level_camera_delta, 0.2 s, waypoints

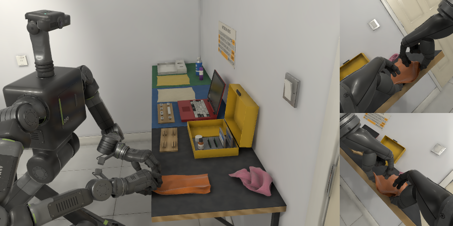R -99 689 855, 47 82 33, 72 -57 40, 26, tips 16 27 124, 23 68 125, 6 69 124, -10 41 60, -22 40 55. L -103 688 927, 52 82 -22, -79 57 24, 25, tips 15 -26 124, 24 -66 126, 6 -66 125, -10 -40 66, -22 -39 59. Base. Camera 713, -2 41 91, 100 5 0

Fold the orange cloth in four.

R500499500500498500494t499504499i500499500m500499500r500501501l501500500 L500500500499500499497t500499500i500501500m500501500r500500500l500500500 B500500500
